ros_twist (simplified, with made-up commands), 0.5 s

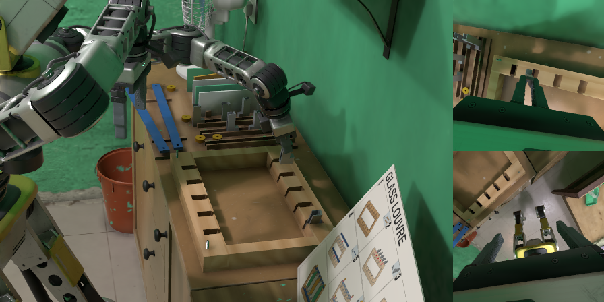R 278 -24 326, 0 0 -100, 0 -100 0, 110. L 548 310 124, 21 35 -91, 40 -88 -25, 13. Base. Camera 638 -1161 941, -13 86 -50, 98 18 5

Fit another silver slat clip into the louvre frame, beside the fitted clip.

right_twist: {linear: {x: 0.000, y: 0.000, z: 0.000}, angular: {x: 0.00, y: 0.00, z: 0.00}}
right_gripper: {position: 0.110}
left_twist: {linear: {x: 0.092, y: -0.201, z: -0.014}, angular: {x: 0.22, y: 0.10, z: -0.01}}
left_gripper: {position: 0.000}
cmd_vel: {linear: {x: 0.000, y: 0.000}, angular: {z: 0.000}}
